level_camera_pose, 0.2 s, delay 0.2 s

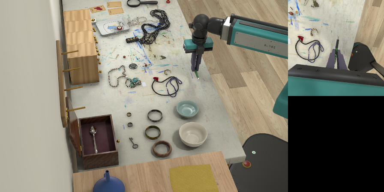R 262 1322 1472, -1 100 -1, 98 1 19, 9. Camera 1390, 1 72 70, 100 -1 0
R566830618499600499598501519009

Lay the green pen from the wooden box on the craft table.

R568842620500600500598500519006
